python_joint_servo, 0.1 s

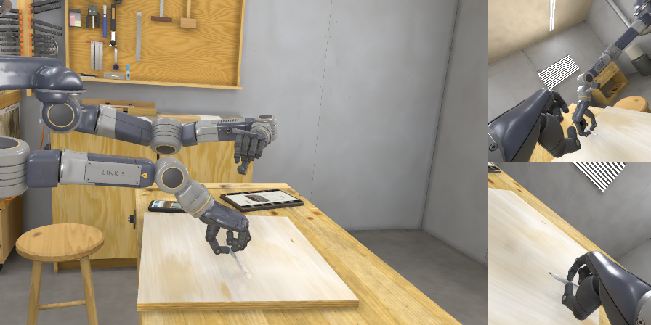R joints -18 82 -85 30 79 -40 6, 646 217 57, 10 12 -99, 71 69 15, 0, tips 18 35 106, 20 53 108, 6 45 63, -10 42 56, -22 42 51. L joints 53 79 -54 31 134 -104 -85, 560 364 213, 18 -64 -75, -20 72 -67, 16, tips 17 -25 106, 17 -69 107, 6 -43 74, -10 -40 66, -21 -39 60. Torso joints 549. Camera 1112 -571 468, -49 85 -21, 86 51 7
right.servo_j([-0.321, 1.433, -1.488, 0.520, 1.372, -0.691, 0.106])
right.gripper.move(0.000)
right.move_thumb(0.018, 0.035, 0.106)
right.move_index(0.020, 0.053, 0.108)
right.move_middle(0.006, 0.045, 0.063)
right.move_ring(-0.010, 0.042, 0.056)
right.move_little(-0.022, 0.042, 0.051)
left.servo_j([0.924, 1.385, -0.944, 0.535, 2.332, -1.814, -1.477])
left.gripper.move(0.016)
left.move_thumb(0.017, -0.025, 0.106)
left.move_index(0.017, -0.069, 0.107)
left.move_middle(0.006, -0.043, 0.074)
left.move_ring(-0.010, -0.040, 0.066)
left.move_little(-0.021, -0.039, 0.060)
torso.move(0.549)

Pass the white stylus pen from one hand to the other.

right.servo_j([-0.247, 1.410, -1.424, 0.652, 1.424, -0.658, -0.026])
right.move_thumb(0.018, 0.045, 0.101)
right.move_index(0.021, 0.042, 0.102)
right.move_ring(-0.011, 0.042, 0.056)
right.move_little(-0.021, 0.041, 0.052)
left.servo_j([0.924, 1.378, -0.943, 0.542, 2.329, -1.809, -1.477])
left.move_middle(0.006, -0.044, 0.074)
